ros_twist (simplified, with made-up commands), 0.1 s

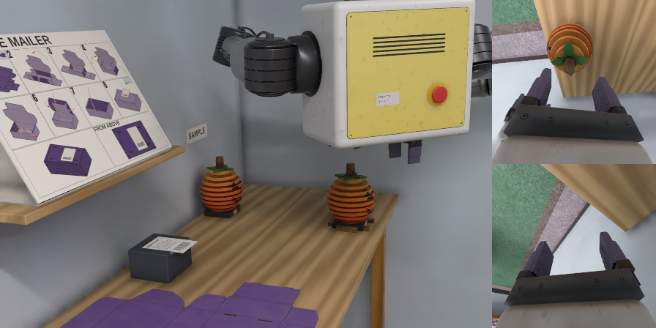R 403 -309 186, 0 0 -100, 100 8 0, 79. L 392 -109 252, 0 0 -100, 83 56 0, 70. Base. Camera -1031 609 592, 93 -27 -24, -29 -95 -5

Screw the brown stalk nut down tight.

right_twist: {linear: {x: 0.000, y: 0.000, z: 0.000}, angular: {x: 0.00, y: 0.00, z: 0.00}}
right_gripper: {position: 0.079}
left_twist: {linear: {x: 0.006, y: 0.227, z: 0.002}, angular: {x: 0.00, y: 0.00, z: 0.00}}
left_gripper: {position: 0.070}
cmd_vel: {linear: {x: 0.000, y: 0.000}, angular: {z: 0.00}}
